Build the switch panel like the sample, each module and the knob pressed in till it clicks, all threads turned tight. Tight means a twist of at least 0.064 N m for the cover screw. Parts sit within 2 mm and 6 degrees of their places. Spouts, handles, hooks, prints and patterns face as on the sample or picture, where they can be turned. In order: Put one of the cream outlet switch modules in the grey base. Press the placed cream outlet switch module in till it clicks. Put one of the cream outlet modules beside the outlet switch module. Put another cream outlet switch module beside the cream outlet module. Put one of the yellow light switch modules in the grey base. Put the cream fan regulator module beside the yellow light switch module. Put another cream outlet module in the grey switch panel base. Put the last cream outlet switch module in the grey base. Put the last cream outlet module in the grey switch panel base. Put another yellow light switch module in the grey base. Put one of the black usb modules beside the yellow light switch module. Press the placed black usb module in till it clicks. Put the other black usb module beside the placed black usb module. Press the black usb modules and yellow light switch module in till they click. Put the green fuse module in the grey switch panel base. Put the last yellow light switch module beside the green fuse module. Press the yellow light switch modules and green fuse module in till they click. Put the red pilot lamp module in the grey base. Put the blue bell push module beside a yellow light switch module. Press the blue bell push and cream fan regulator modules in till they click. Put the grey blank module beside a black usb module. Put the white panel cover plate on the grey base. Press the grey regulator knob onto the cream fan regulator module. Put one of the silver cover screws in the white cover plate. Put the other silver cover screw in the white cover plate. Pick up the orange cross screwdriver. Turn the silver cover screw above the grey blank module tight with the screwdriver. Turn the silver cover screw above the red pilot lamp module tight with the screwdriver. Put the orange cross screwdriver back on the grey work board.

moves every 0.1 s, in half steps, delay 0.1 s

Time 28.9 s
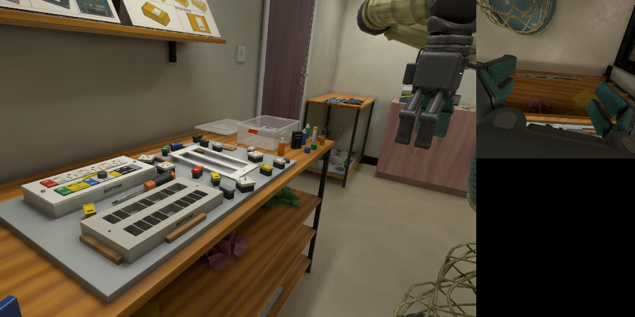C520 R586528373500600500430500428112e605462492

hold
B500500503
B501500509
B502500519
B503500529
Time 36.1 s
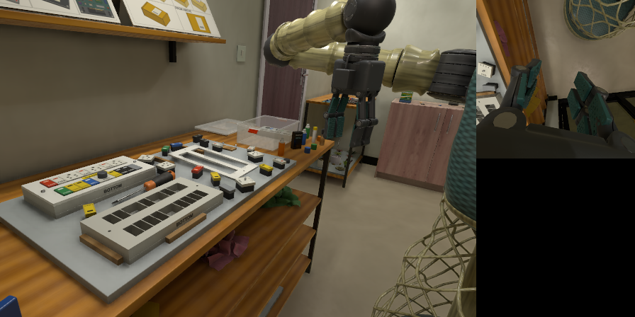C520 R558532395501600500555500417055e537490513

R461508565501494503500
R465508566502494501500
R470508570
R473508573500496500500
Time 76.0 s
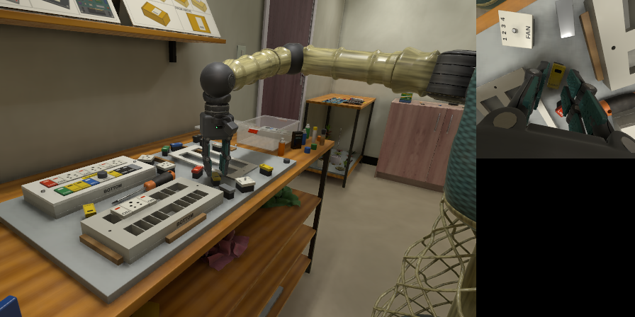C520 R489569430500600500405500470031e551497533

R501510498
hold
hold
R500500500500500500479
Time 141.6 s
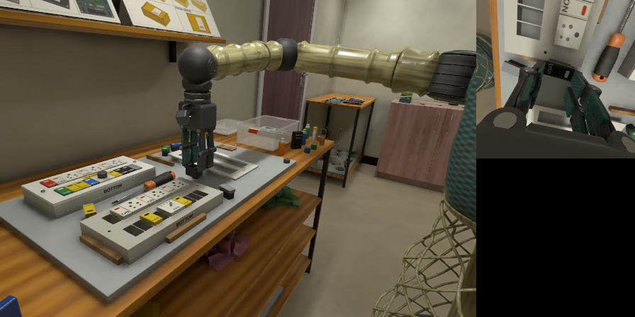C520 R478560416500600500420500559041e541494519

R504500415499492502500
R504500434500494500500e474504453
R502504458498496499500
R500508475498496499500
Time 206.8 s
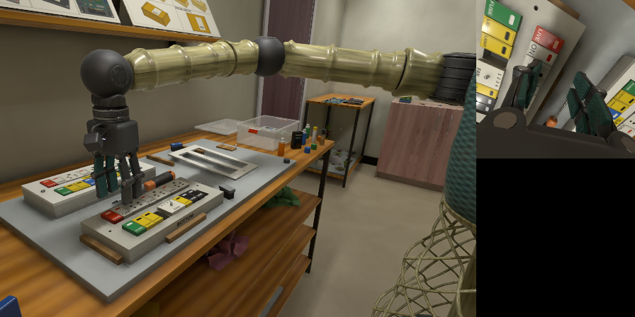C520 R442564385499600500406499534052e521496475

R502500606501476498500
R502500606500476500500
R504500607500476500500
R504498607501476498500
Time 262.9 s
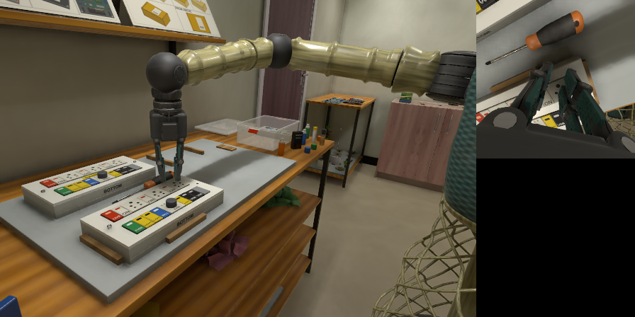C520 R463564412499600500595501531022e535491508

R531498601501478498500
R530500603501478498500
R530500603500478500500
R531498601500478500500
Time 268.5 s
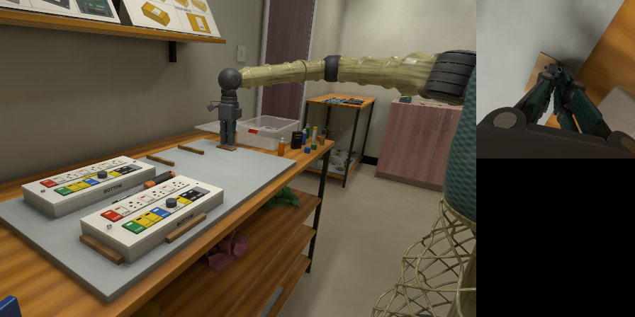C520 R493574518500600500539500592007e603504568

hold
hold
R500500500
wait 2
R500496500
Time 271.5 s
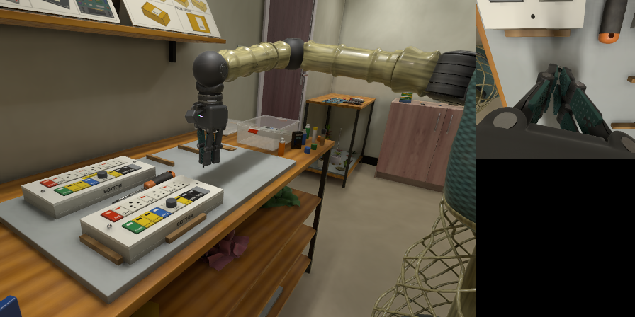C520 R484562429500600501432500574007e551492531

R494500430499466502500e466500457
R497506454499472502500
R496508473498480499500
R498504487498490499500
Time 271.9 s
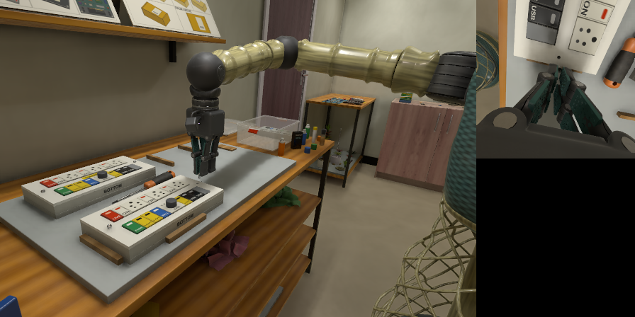C520 R483563416500600500417500556007e542492520

hold
R502500501
hold
hold
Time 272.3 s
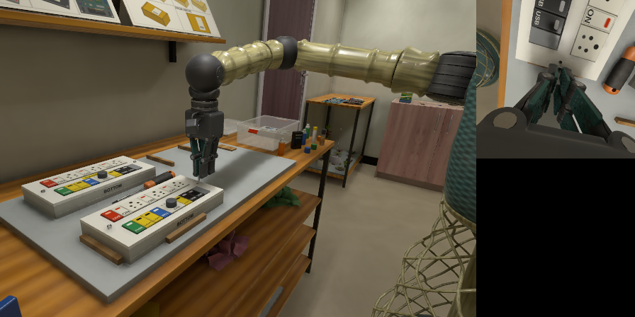C520 R482564415500600500416500554007e541492519

hold
R499500496
R496500492500498500500
R496500494
R498500495
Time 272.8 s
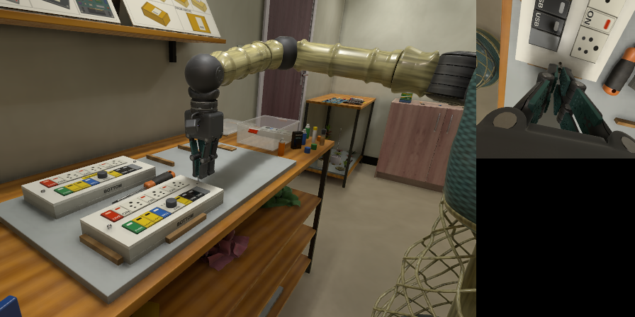C520 R482564414500600500415500553007e541492519

R499502496
R501504498
R500508500
R502510501
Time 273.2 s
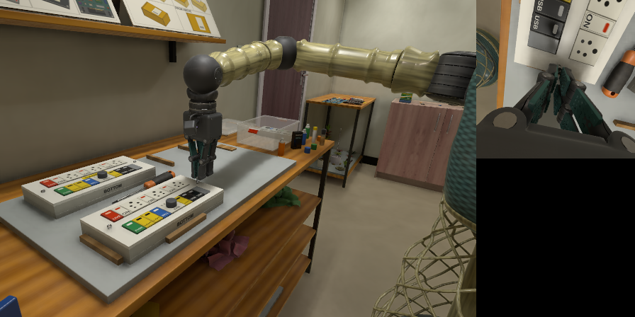C520 R482565413500600500415500553007e540492518

hold
R501502498
hold
hold
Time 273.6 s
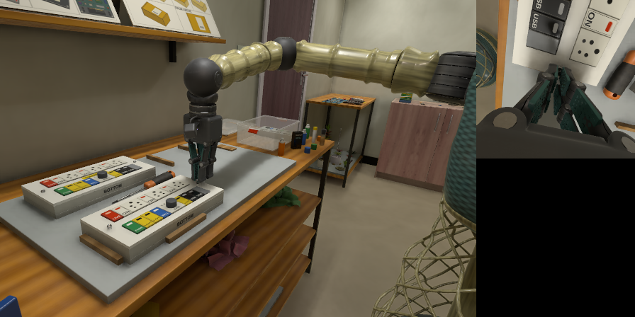C520 R482566413500600500415500553007e540493518

R501500498
R501504498
R502506501
R502506501
R500504500
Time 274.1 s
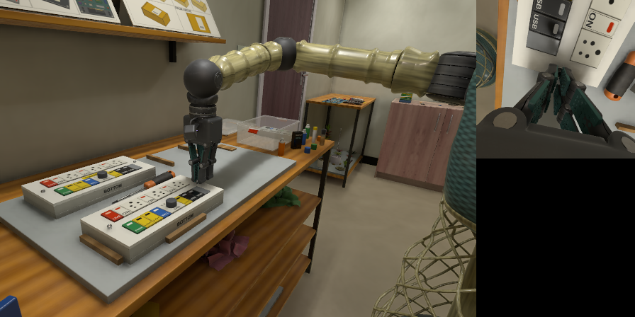C520 R482567413500600500415500553007e540493518

hold
hold
hold
R502500501502500501510
R502500501500500500508
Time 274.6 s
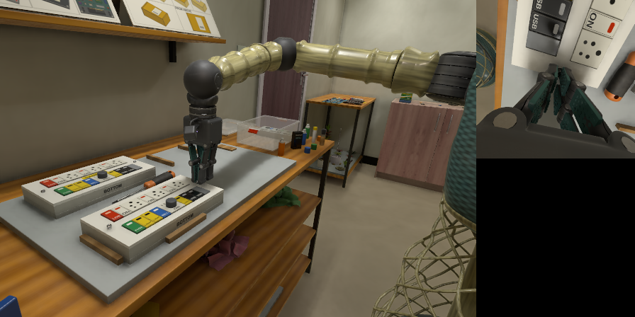C520 R482567413500600500415500553007e540493518

R500500500500500500500
hold
hold
hold
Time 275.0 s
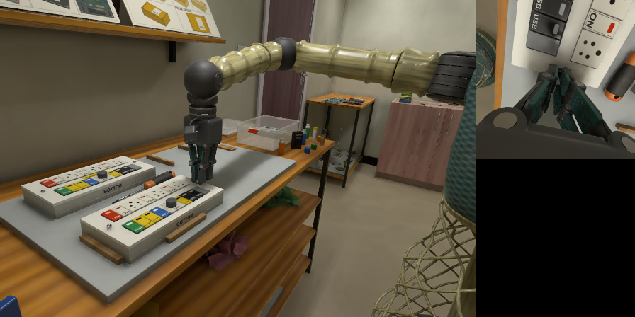C520 R482567413500600500415500553007e540493518

hold
hold
R503496499
R503486499
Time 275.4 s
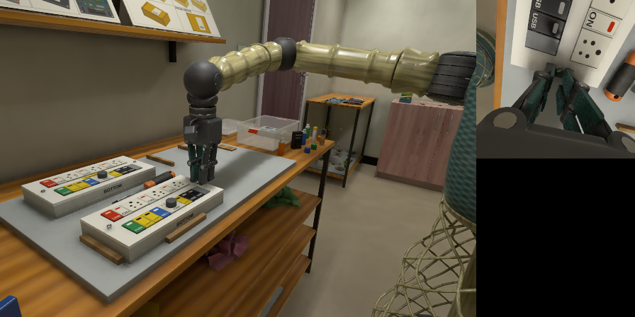C520 R481567413500600500415500553015e540493518

R498480499500500500524
R490484503
R478494507500502500500
R459500516
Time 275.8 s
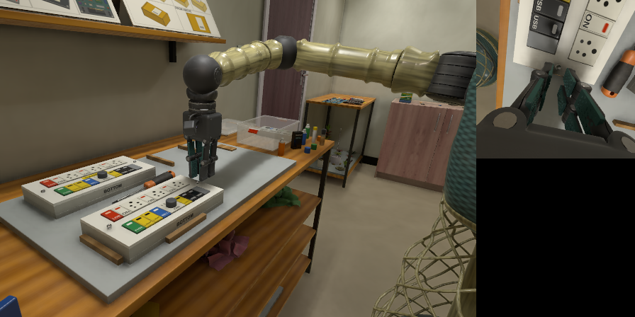C520 R481564414500600500415500553029e540492518

R437500523500502500500
R420500530e490508486
R412500534502502501500e484512478
R422500530502504501500e486506478
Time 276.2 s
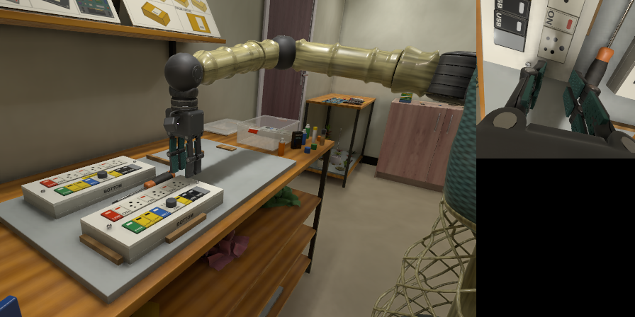C520 R468564418500600499416501554039e539493515

R435500522
R457500515
R476500509
R490500505
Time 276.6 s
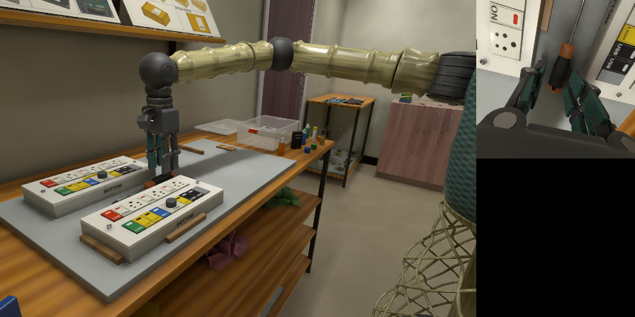C520 R453564424501600500417501556039e536494511

hold
hold
hold
hold
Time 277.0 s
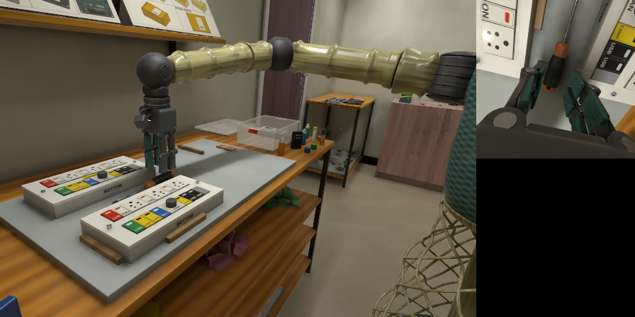C520 R452565425500600500417500556039e536494511

hold
R501498498
R501498496
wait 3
R504506499500502500500
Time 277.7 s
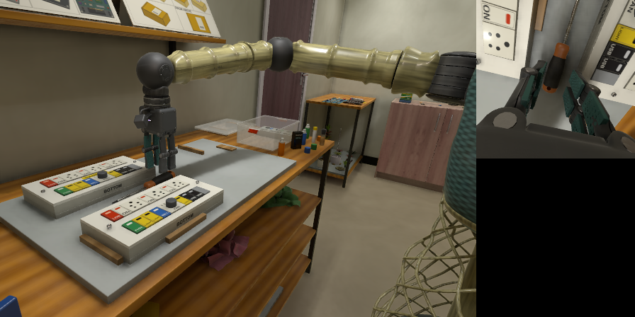C520 R452565424500600500417500556039e536494510

R506516500
R506526500500502500500
R502532501
R500534500
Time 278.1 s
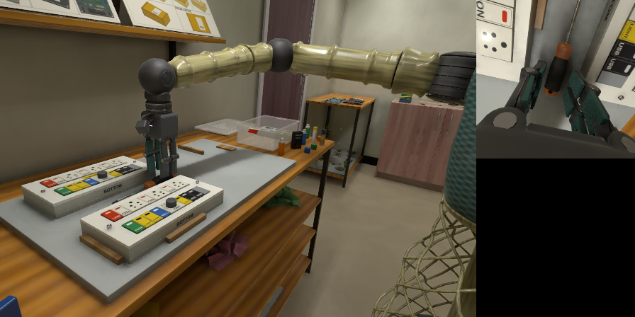C520 R453569424500600500418500557039e536495511

R501532498
R503524499
R502516501
R500508500
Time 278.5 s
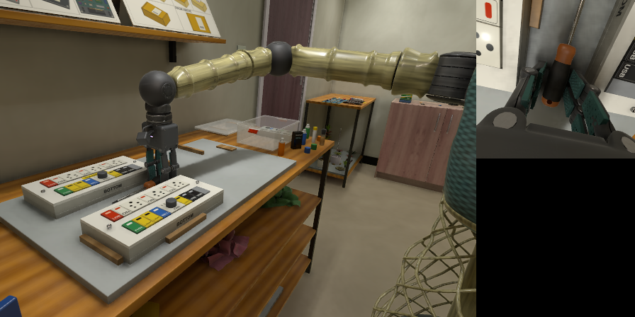C520 R453575424500600500418500557039e535497510

hold
R501500498
R501498498500500500461
hold
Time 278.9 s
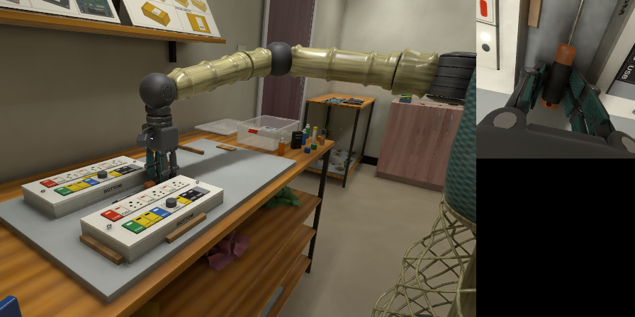C520 R453576424500600500418500557039e535498510

hold
hold
hold
hold
R503484499
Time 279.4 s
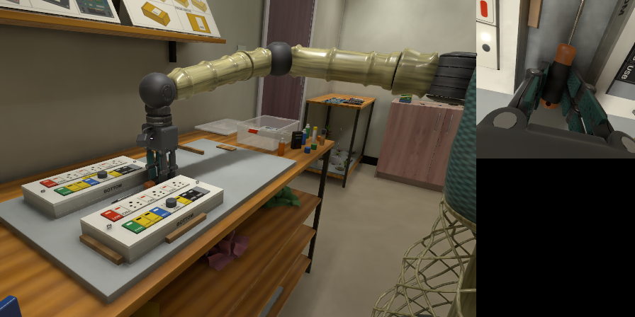C520 R453576424500600500418500557030e535498510

R503464499
R504434501
R508414503e509474511
R516412508
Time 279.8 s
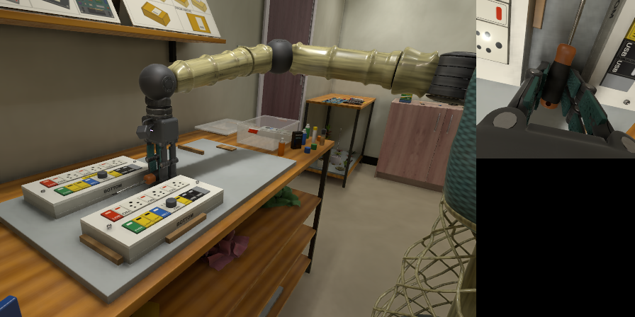C520 R453569425500600500418500557030e536494511

R528424516505500498500
R540434524514498490500
R554442529523498482500
R567452533529498478500
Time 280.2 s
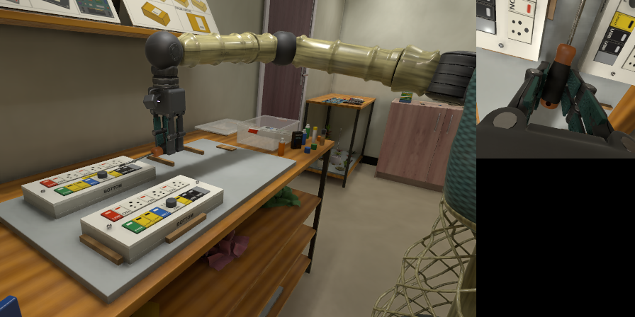C520 R459551428503600504417500556030e539488515

R576462538531498479500
R583476543531498479500e513452505
R584488544531498479500e517430499
R582502539530496481500e512430489
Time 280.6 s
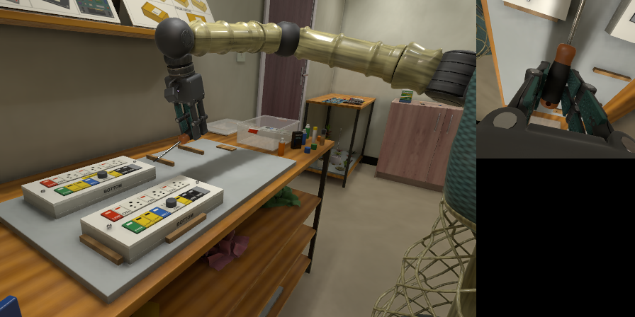C520 R475544437517595526416500555030e541479516

R574518531530496481500e505438479
R552534520527498482500e490452461
R531544508522500484500e481466449
R513540498517500489500e479478451
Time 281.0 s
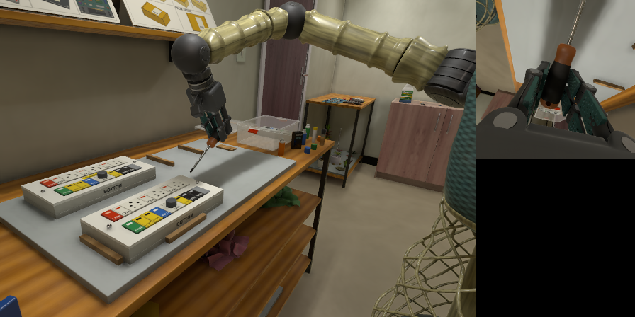C520 R490547444528585546415499553030e542466512

R503526497511500493500e483488463
R501512496e492492480
hold
hold
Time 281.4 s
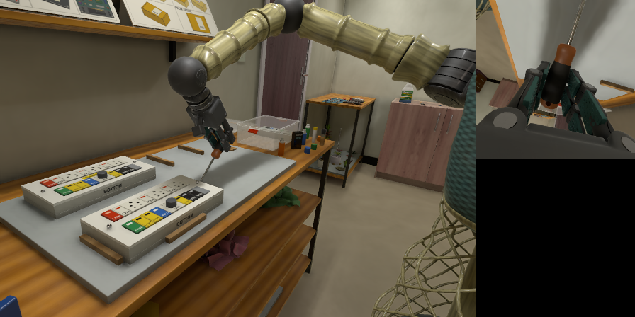C520 R492554444533578553415500553030e539463504

R500498500
hold
hold
R496498492500500500507e498492489
R493498485e495484477
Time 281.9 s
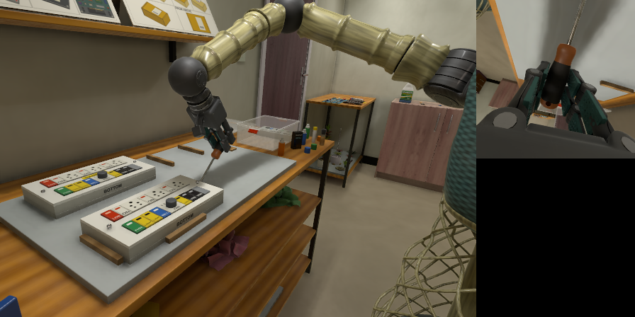C520 R492554444533579552415500553030e539463504

R491492482497498503500e499478483
R493486485491498508500e509476499
R488474479481500513500e516480516
R482466466471500516500
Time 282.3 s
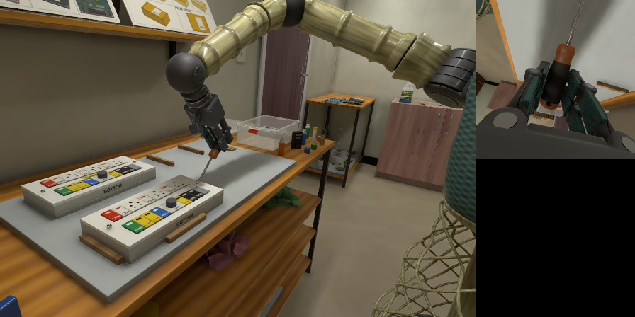C520 R490552441530581550415499553031e539458500

R478464461468500519500
R477470463470500519500
R475472462470500519500
R476476460471500518500
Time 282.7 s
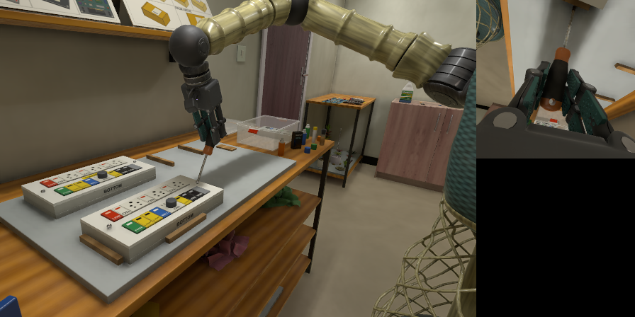C520 R485545433519593531415500552030e543456506

R474482457471500518500
R474488457471500518500
R478490461473500516500
R480494466476500515500
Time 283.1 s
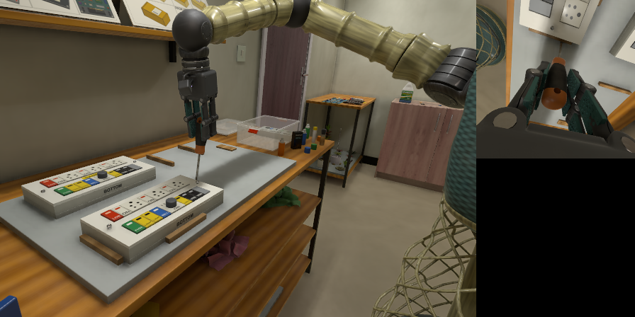C520 R479541424507599511415500552030e545458511

R487498477483500511500
R492500487489500507490
R498504493
R501510498
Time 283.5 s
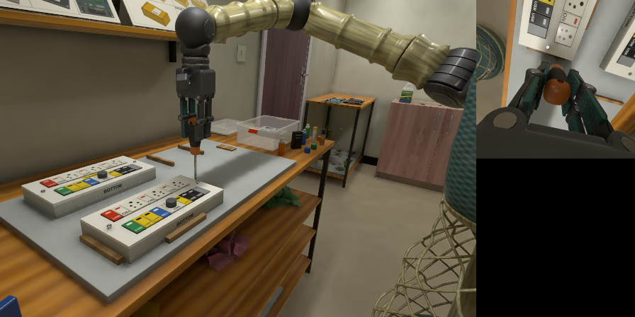C520 R477541420500600500415500552029e547460514

hold
R500502500
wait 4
R500488500
R500472500
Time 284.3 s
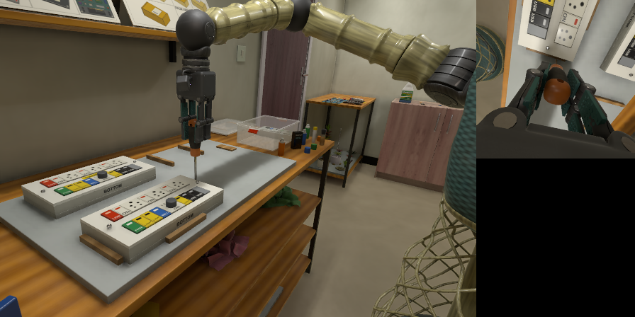C520 R477542420500600500415500552029e547460515

R501446498
R502432494
R506450477500494500500
R510478457500486500500
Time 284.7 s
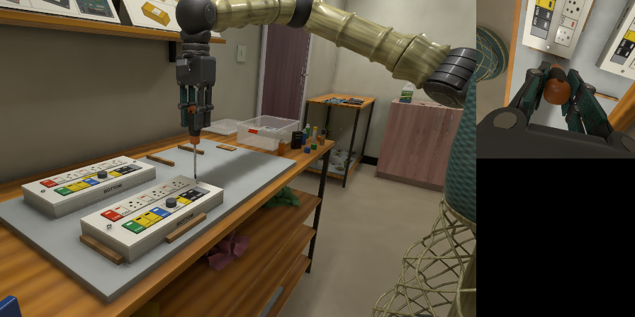C520 R477532419500600500415500552029e548457515

R510496451500482500500
R509500456500478500500
R506500475500456500500
R503500491500432500500
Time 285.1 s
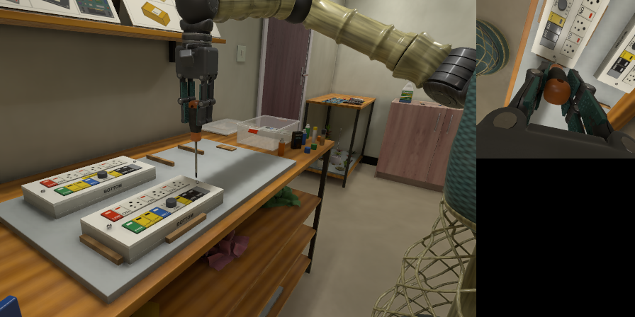C520 R479529410500600500409500541029e546454509

R501500498498412499500e494524506
R500500500500402500500
R499500502500400500500
R501498498500398500500
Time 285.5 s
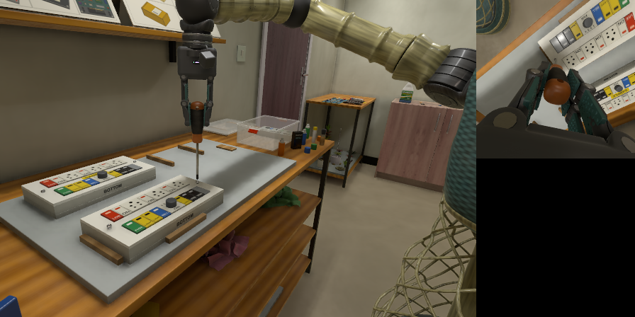C520 R479529409500600500402500479029e544458510

R501500498500398500500
R500500500500398500500e492524504
R500500500500396500500
R502500501500396500500
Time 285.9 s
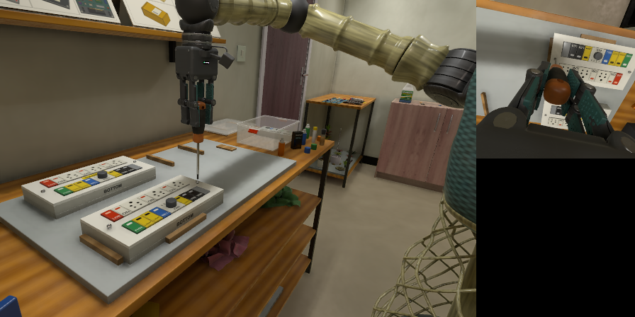C520 R479529409500600500445500417029e543463511

R503498499500398500500
R501498498500398500500
R501498498500402500500
R501500498500412500500
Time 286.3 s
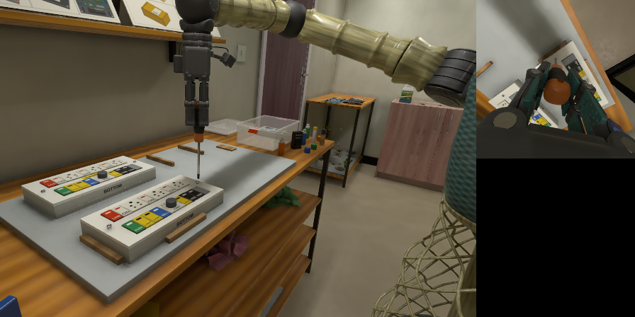C520 R479529409500600500520500402029e542466512

R503500499500438500500
R503500499500472500500e497510501
R501498498500492500500
hold
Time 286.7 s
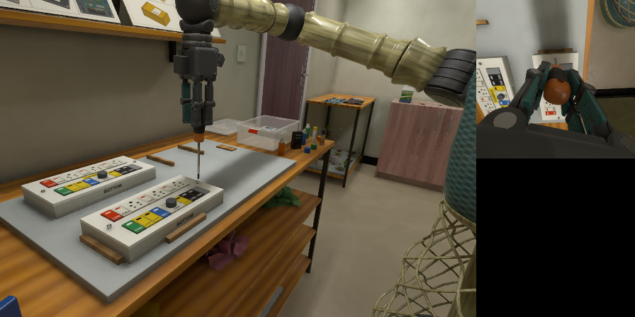C520 R479530409500600500562500421029e542469512

hold
R500502500
R498506499
R498512499
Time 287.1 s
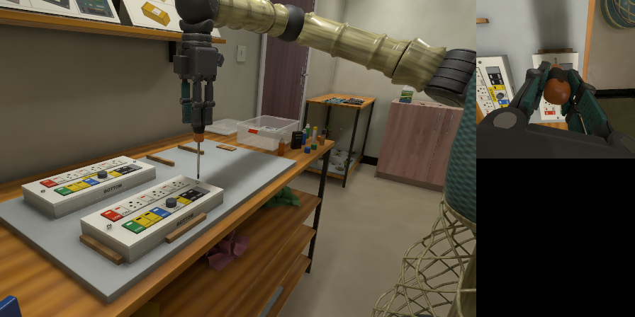C520 R479530409500600500562500422029e542469512

R498514499500506500500
R500510500500532500500
R502506501502562501500
R502506501502586501500
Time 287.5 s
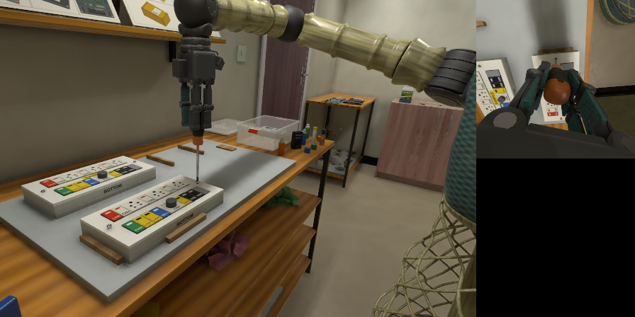C520 R478531409500600499554499416029e542469512

R500506500502600501500
R500506500501604498500
R500506500500604500500e501492496
R503506499500604500500
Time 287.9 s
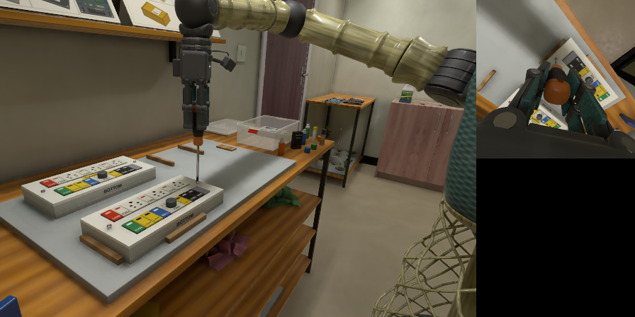C520 R478531409500600500487500401029e542466511

R501506498500604500500
R501506498500604500500
R501506498498604499500
R500506500497606501500
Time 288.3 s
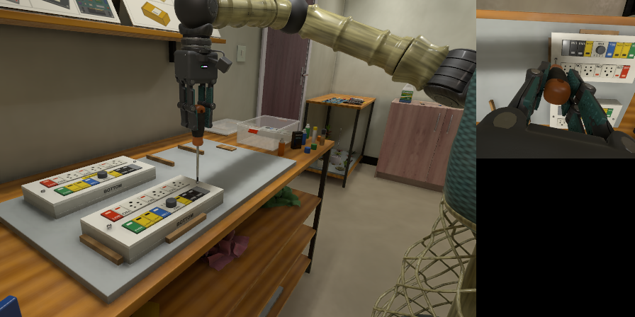C520 R479531409500600501421501439029e543462510

R501506498499606502500
R501506498499604502500
R501506498499604502500e504488499
R500506500499606504500
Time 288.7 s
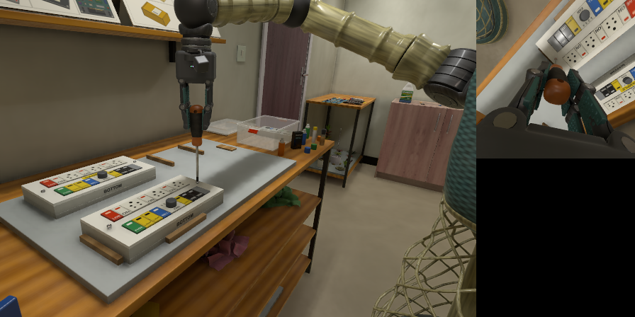C520 R479531409501600501401500512029e544457508

R498506499497606503500
R498506499499604502500
R499504497501604503500
R501504498501604503500
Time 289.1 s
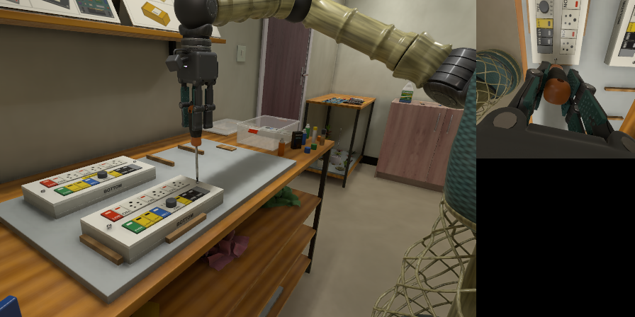C520 R479532409501600500439501579029e545453507

R500504500501604503500
R500504500499604502500
R500504500501604503500
R500504500501606503500e506474487
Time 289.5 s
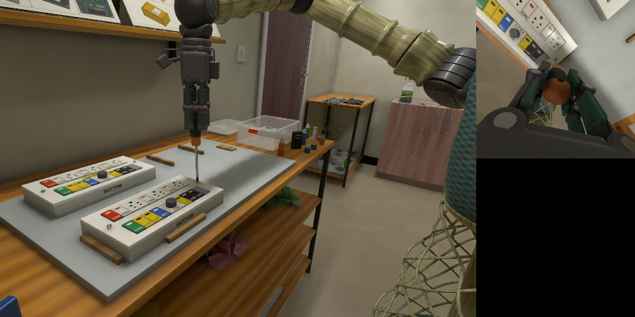C520 R479532409501600500512500599029e547447505

R500504500501608503500
R500504500502608501500
R500504500502608501500
R500504500502606501500
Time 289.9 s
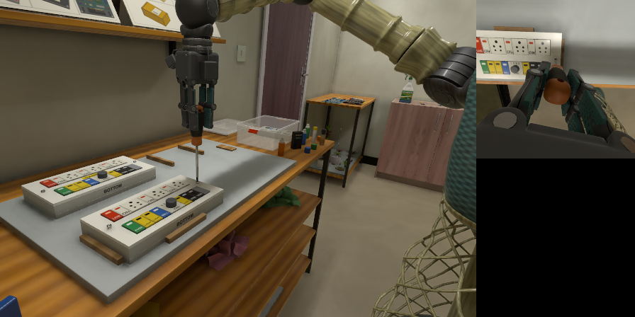C520 R479532409500600499580500560029e549441502

R500504500502596501500
R500504500502580501500
R500504500502546501500
R500504500502516501500
